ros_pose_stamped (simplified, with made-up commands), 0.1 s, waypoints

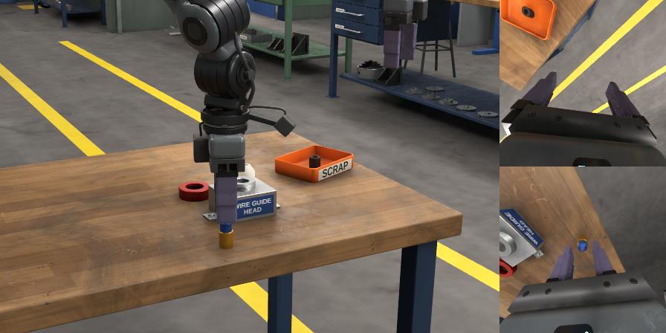R 373 -474 60, 0 0 -100, 55 -83 0, 37. L 453 98 202, 0 0 -100, 0 100 0, 94. Base. Camera 922 -1458 491, -44 85 -31, 89 46 0
right_pose: {position: {x: 0.3734, y: -0.4739, z: 0.0602}, orientation: {x: -0.958, y: -0.288, z: 0.002, w: 0.000}}
right_gripper: {position: 0.0371}
left_pose: {position: {x: 0.4527, y: 0.0977, z: 0.2021}, orientation: {x: 0.000, y: 1.000, z: 0.000, w: 0.000}}
left_gripper: {position: 0.0940}
base: {forward: 0.0000, left: 0.0000, turn_left: 0.000}

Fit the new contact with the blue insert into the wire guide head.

right_pose: {position: {x: 0.3733, y: -0.4732, z: 0.0345}, orientation: {x: -0.957, y: -0.292, z: 0.002, w: -0.001}}
left_pose: {position: {x: 0.4528, y: 0.0978, z: 0.2022}, orientation: {x: 0.000, y: 1.000, z: 0.000, w: 0.000}}
base: {forward: -0.0001, left: 0.0001, turn_left: 0.000}
